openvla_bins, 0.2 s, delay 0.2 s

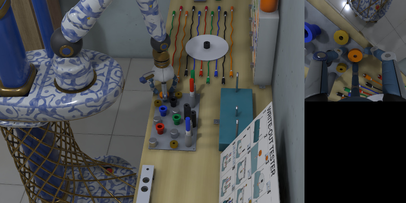R 47 -33 1918, 7 73 68, -6 -68 73, 51, tips 0 -34 147, 29 17 146, -29 17 146. Base. Camera 1302, -7 -73 -68

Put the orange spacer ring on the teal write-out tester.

128 128 128 128 128 128 80 128 132 128 125 126 128 132 126 128 128 128 128
